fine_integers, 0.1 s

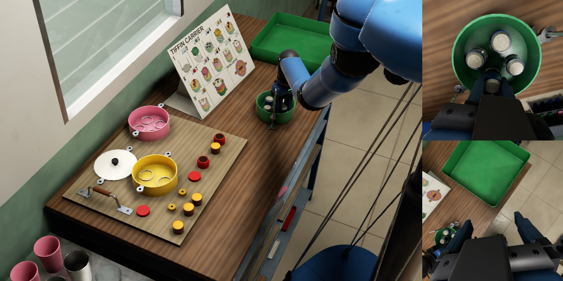R 547 -386 1149, 40 -15 -91, -34 -94 0, 94. L 526 -67 899, 0 0 -100, -9 -100 0, 35. Base. Camera -475 1077 2122, 57 -46 -68, -62 -78 0
54737,-38625,114928,29492,-5217,6538,9400,52632,-6723,89896,31377,-1410,8,3488,0,0,0

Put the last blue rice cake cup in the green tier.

54751,-38618,114925,29492,-5216,6538,9400,52719,-6657,89188,31373,-1410,15,3098,-1,-6,2
